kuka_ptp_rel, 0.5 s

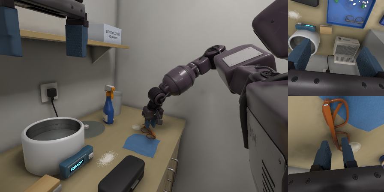R joints 107 95 -120 120 -107 55 -85, 535 -437 54, 17 -16 -97, 67 74 -1, 24. L joints 127 67 -74 110 -58 98 -105, 520 119 409, 0 0 -100, 0 100 0, 94. Torso joints 190. Camera 294 287 415, 36 -90 -26, -92 -39 9

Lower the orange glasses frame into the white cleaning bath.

R: PTP_REL {A1 0.59, A2 -1.74, A3 -3.37, A4 -0.81, A5 -2.44, A6 -2.74, A7 2.40}
L: PTP_REL {A1 0.32, A2 0.06, A3 0.16, A4 -0.03, A5 0.13, A6 0.21, A7 0.10}
SET_torso({t1 -1.5})
